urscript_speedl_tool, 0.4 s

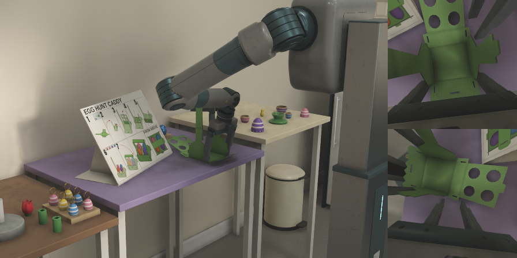R 58 611 2125, 4 99 -16, -79 13 60, 50. L 95 646 1981, -17 97 15, 67 0 74, 122. Base. Camera 661, 0 26 97, 100 0 0

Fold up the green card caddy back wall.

speedl(in_tool([-0.002, -0.005, 0.062, 0.00, 0.00, 0.00]), a=5) # right
rq_move(156) # right
speedl(in_tool([0.000, 0.000, 0.000, 0.00, 0.00, 0.00]), a=5) # left
rq_move(17) # left
set_base([0.000, 0.000, 0.000])
